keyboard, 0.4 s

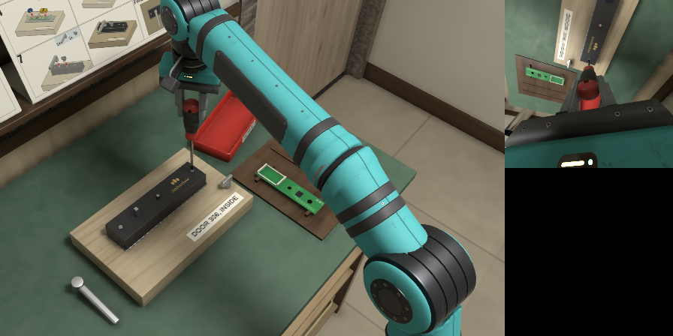R -64 724 774, 0 100 0, -99 0 14, 31. Base. Camera 992, 6 75 66, 100 -8 0

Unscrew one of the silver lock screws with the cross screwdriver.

> s1 e47 x10
